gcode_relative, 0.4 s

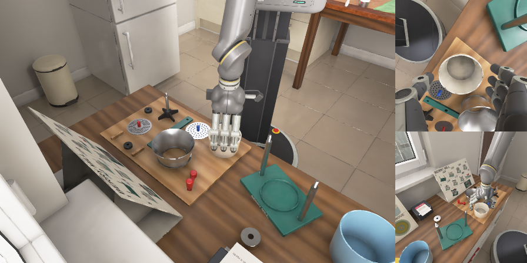R 502 -87 837, 0 0 -100, 100 8 0, 125, tips 0 -75 176, 30 74 178, 0 74 178, -30 74 178. Base. Camera 1193 -23 1461, -72 -16 -68, -22 98 -1

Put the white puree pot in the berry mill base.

G91 G1 X0.0 Y-0.4 Z-23.7 A0.0 B-0.2 C0.3 S125.5
